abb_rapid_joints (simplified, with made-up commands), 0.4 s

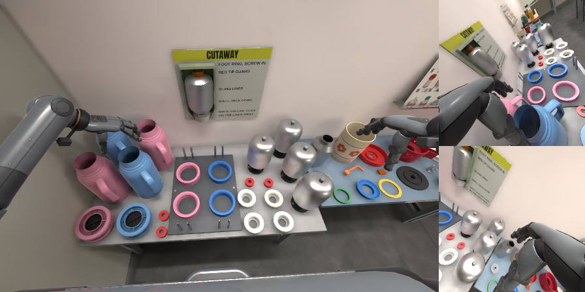R joints -53 74 45 135 69 -55 24, 410 -446 463, 0 0 -100, 100 0 0, 96, tips 17 -13 122, 29 106 123, 6 107 125, -18 107 121. L joints 15 56 -10 100 83 -73 -42, 553 321 349, 0 0 -100, -51 86 0, 96, tips 17 13 122, 29 -106 123, 6 -107 125, -18 -107 121. Torso joints 802. Base. Camera 125 -4 869, 61 -3 -79, -5 -100 0
T_ROB_R: MoveAbsJ [-52.7,73.9,44.6,135.2,69.4,-54.8,24.0], v10, fine, tool0;
T_ROB_R: g_MoveTo 96.0;
T_ROB_R: Set_thumb [16.8,-12.7,121.9];
T_ROB_R: Set_index [29.1,106.0,123.5];
T_ROB_R: Set_middle [5.6,107.0,124.6];
T_ROB_R: Set_ring [-18.0,106.8,121.1];
T_ROB_L: MoveAbsJ [15.3,55.6,-9.8,100.1,83.1,-73.4,-41.8], v10, fine, tool0;
T_ROB_L: g_MoveTo 96.0;
T_ROB_L: Set_thumb [16.9,12.6,122.0];
T_ROB_L: Set_index [29.1,-106.0,123.5];
T_ROB_L: Set_middle [5.6,-106.9,124.6];
T_ROB_L: Set_ring [-18.0,-107.0,121.0];
Set_torso [801.7];
Set_base [0.0,0.0,0.0];

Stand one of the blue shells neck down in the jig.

T_ROB_R: MoveAbsJ [-52.7,74.0,44.5,135.2,69.4,-54.8,24.1], v10, fine, tool0;
T_ROB_L: MoveAbsJ [14.7,54.0,-11.5,98.0,81.6,-71.5,-43.8], v80, fine, tool0;
T_ROB_L: g_MoveTo 90.8;
T_ROB_L: Set_thumb [16.9,6.8,123.6];
T_ROB_L: Set_index [29.0,-102.6,124.6];
T_ROB_L: Set_middle [5.6,-103.4,125.1];
T_ROB_L: Set_ring [-18.0,-103.0,121.0];
